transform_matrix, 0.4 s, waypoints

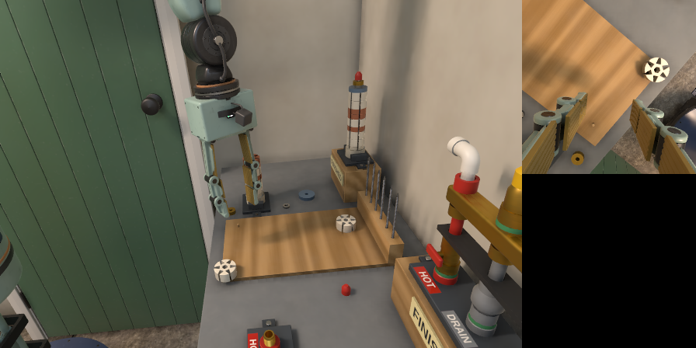R 678 69 137, 4 -5 -100, -85 -52 -1, 64. Base. Camera 737 -580 534, 0 89 -46, 100 -5 -9
matrix: 0.521 -0.853 0.040 0.678 -0.851 -0.522 -0.054 0.069 0.067 -0.006 -0.998 0.137; gripper: 0.064
base: 0.000 0.000 0.000

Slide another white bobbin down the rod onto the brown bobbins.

matrix: 0.571 -0.821 -0.001 0.641 -0.821 -0.571 -0.002 -0.031 0.001 0.001 -1.000 0.082
